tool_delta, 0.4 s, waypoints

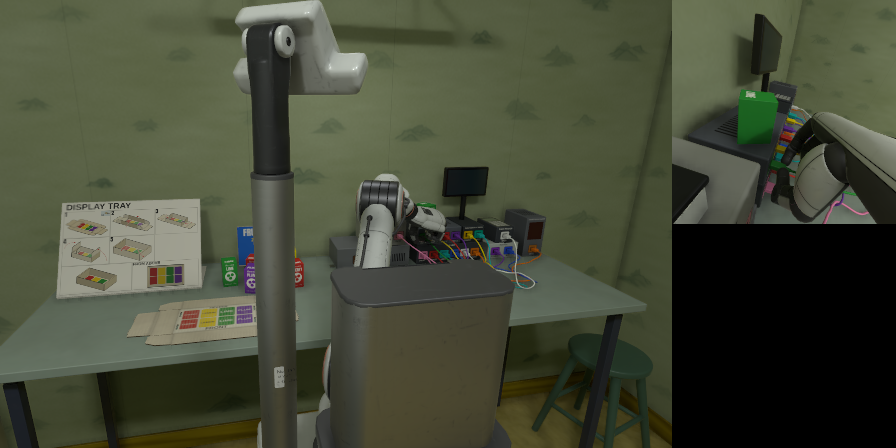R 342 471 1434, 11 89 44, 97 -20 15, 0, tips 25 52 154, 26 80 158, 9 64 89, -14 61 79, -31 59 72. Base. Camera 1391, 0 27 96, 100 -1 0

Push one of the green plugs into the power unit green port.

R507498503499499501501t505513493i503487493m500501497r499501497l500501498 B500500500
